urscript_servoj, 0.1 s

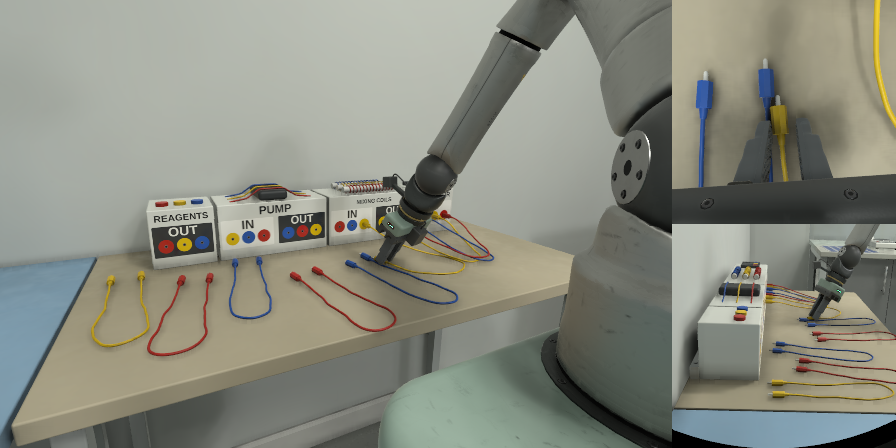R joints 42 46 29 116 41 -1 -84, 576 -109 799, 48 15 -87, 31 -95 0, 20. Torso joints 498. Camera -57 323 1072, 87 -42 -25, -44 -90 1
servoj([0.7389, 0.7952, 0.5096, 2.0247, 0.7142, -0.0141, -1.4740])
rq_move(209)
set_torso([0.498])

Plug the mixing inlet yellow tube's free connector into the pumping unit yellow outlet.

servoj([0.7294, 0.7861, 0.5009, 2.0210, 0.7137, 0.0006, -1.4727])
